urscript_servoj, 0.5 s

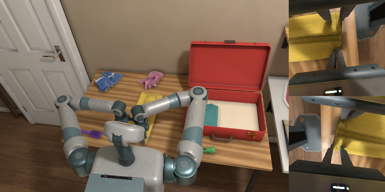R joints 93 13 -92 128 91 -88 34, 382 15 781, 0 -1 -100, 99 -14 0, 28. L joints 89 37 -88 136 90 -92 1, 413 136 777, -1 0 -100, -99 14 1, 7. Torso joints 521. Base. Camera -439 -251 2050, 67 18 -72, 14 -98 -11
servoj([1.6175, 0.2200, -1.6001, 2.2392, 1.5958, -1.5329, 0.5896]) # right
rq_move(198) # right
servoj([1.5451, 0.6467, -1.5363, 2.3733, 1.5757, -1.6025, 0.0187]) # left
rq_move(241) # left
set_torso([0.521])
set_base([0.000, 0.000, 0.0000])

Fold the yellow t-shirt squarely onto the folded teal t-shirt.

servoj([1.6229, 0.2190, -1.5939, 2.2535, 1.5962, -1.5325, 0.6055]) # right
rq_move(195) # right
servoj([1.5408, 0.6468, -1.5404, 2.3734, 1.5675, -1.6016, 0.0195]) # left
rq_move(240) # left
